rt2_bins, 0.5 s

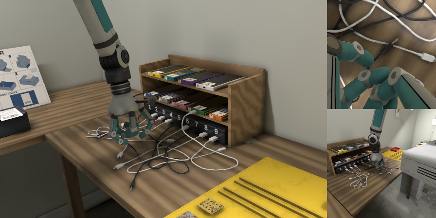R 498 36 42, 4 -18 -98, -94 33 -9, 32, tips 0 -30 133, -20 6 93, 16 22 134, 15 1 117, 11 -9 118. Base. Camera 165 -793 459, 45 83 -34, 86 -50 -7

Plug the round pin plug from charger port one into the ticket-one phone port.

0 128 128 128 128 128 128 239 128 128 128 128 128 128 120 117 117 128 129 127 128 128 128 128 128 128
